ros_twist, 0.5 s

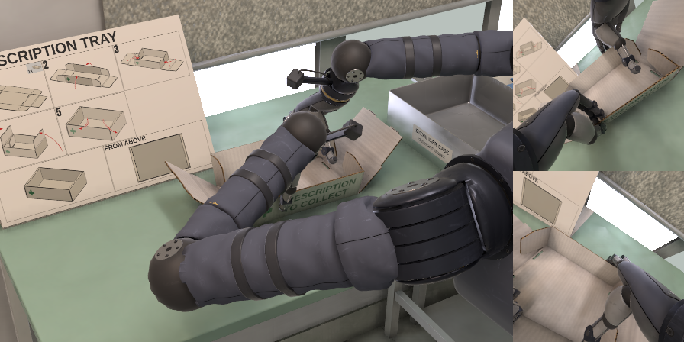R 621 -13 54, -18 15 -97, 98 -7 -19, 96, tips 15 -36 106, 22 131 106, 4 130 108, -13 131 104, -31 125 83. L 535 108 41, 1 0 -100, -99 13 -1, 0, tips 16 -38 124, 24 -51 125, 6 -52 124, -10 -43 56, -22 -42 51. Base. Camera -473 782 882, 72 -44 -54, -53 -84 -1

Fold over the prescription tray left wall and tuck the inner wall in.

right_twist: {linear: {x: -0.033, y: 0.006, z: -0.013}, angular: {x: -0.02, y: -0.25, z: -0.03}}
right_gripper: {position: 0.096}
right_thumb: {thumb_x: 0.000, thumb_y: 0.000, thumb_z: 0.000}
right_index: {index_x: -0.002, index_y: -0.003, index_z: 0.001}
right_middle: {middle_x: 0.000, middle_y: 0.000, middle_z: 0.000}
right_ring: {ring_x: 0.000, ring_y: 0.000, ring_z: 0.000}
right_little: {little_x: 0.000, little_y: 0.000, little_z: 0.000}
left_twist: {linear: {x: 0.011, y: -0.002, z: 0.000}, angular: {x: 0.00, y: 0.00, z: 0.00}}
left_gripper: {position: 0.000}
left_thumb: {thumb_x: 0.000, thumb_y: 0.000, thumb_z: 0.000}
left_index: {index_x: 0.000, index_y: 0.000, index_z: 0.000}
left_middle: {middle_x: 0.000, middle_y: 0.000, middle_z: 0.000}
left_ring: {ring_x: 0.000, ring_y: 0.000, ring_z: 0.000}
left_little: {little_x: 0.000, little_y: 0.000, little_z: 0.000}
cmd_vel: {linear: {x: 0.000, y: 0.000}, angular: {z: 0.000}}
